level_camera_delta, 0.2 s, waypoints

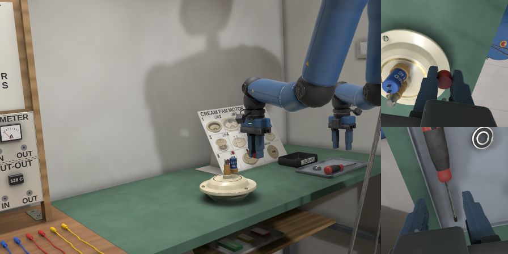R 594 336 1612, 0 100 -1, -58 0 82, 48. L 205 289 1342, -1 100 0, 63 0 -78, 20. Base. Camera 438, -1 14 99, 100 6 0

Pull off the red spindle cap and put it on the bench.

R499500500 L535548494500500500480 B500500500
